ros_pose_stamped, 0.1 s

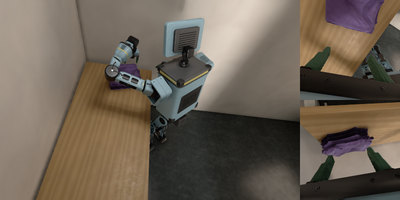R 390 -165 149, 34 77 -54, -91 41 1, 80. L 393 205 420, 4 -2 -100, -42 -91 0, 90. Base. Camera -512 907 1436, 39 -46 -80, -61 -78 16
right_pose: {position: {x: 0.3904, y: -0.1654, z: 0.1486}, orientation: {x: -0.477, y: 0.737, z: 0.262, w: 0.400}}
right_gripper: {position: 0.0796}
left_pose: {position: {x: 0.3928, y: 0.2055, z: 0.4196}, orientation: {x: 0.977, y: -0.213, z: 0.020, w: 0.005}}
left_gripper: {position: 0.0902}
base: {forward: 0.0000, left: 0.0000, turn_left: 0.000}

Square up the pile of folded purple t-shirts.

finished: true
